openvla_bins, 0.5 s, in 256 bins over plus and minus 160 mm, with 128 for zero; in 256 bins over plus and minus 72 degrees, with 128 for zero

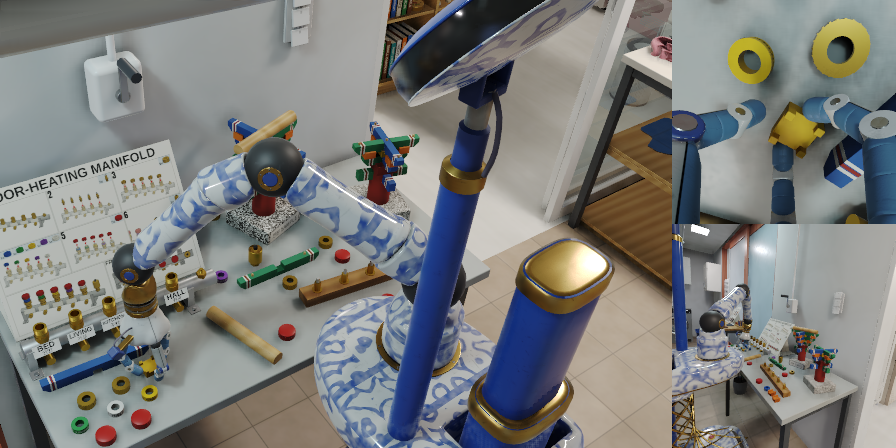R -358 280 1498, 0 83 55, -61 -44 66, 34, tips 0 -24 145, 23 12 146, -22 12 146. Base. Camera 1964, 9 -76 -64

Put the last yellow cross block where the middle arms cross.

129 123 123 128 128 128 33 128 128 128 128 128 128 128 128 128 128 128 128
